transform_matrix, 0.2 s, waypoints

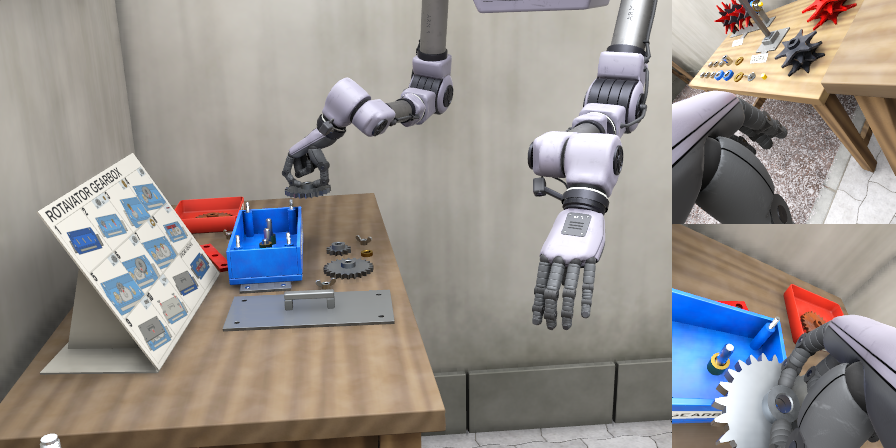R 298 -418 956, 0 0 -100, 9 -100 0, 14, tips 14 26 109, 22 64 110, 5 45 63, -12 43 56, -28 40 51. L 596 244 917, 0 0 -100, -100 0 0, 96, tips 15 12 123, 26 -105 124, 5 -106 125, -16 -106 122, -40 -102 103. Base. Camera 1624 567 1369, -79 -54 -29, -55 83 -5
right matrix: 0.996 0.091 0.003 0.298 0.091 -0.996 0.005 -0.418 0.004 -0.004 -1.000 0.956; gripper: 0.014; thumb: 0.014 0.026 0.109; index: 0.022 0.064 0.110; middle: 0.005 0.045 0.063; ring: -0.012 0.043 0.056; little: -0.028 0.040 0.051
left matrix: -0.001 -1.000 0.002 0.596 -1.000 0.001 0.002 0.244 -0.002 -0.002 -1.000 0.917; gripper: 0.096; thumb: 0.015 0.012 0.123; index: 0.026 -0.105 0.124; middle: 0.005 -0.106 0.125; ring: -0.016 -0.106 0.122; little: -0.040 -0.102 0.103
base: 0.000 0.000 0.000

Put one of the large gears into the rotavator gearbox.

right matrix: 0.974 -0.226 -0.001 0.353 -0.226 -0.974 -0.004 -0.426 0.000 0.004 -1.000 0.952; gripper: 0.000; thumb: 0.018 0.047 0.099; index: 0.020 0.043 0.096; middle: 0.005 0.044 0.063; ring: -0.012 0.042 0.056; little: -0.027 0.039 0.051
left matrix: -0.001 -1.000 0.001 0.596 -1.000 0.001 0.000 0.243 0.000 -0.001 -1.000 0.917
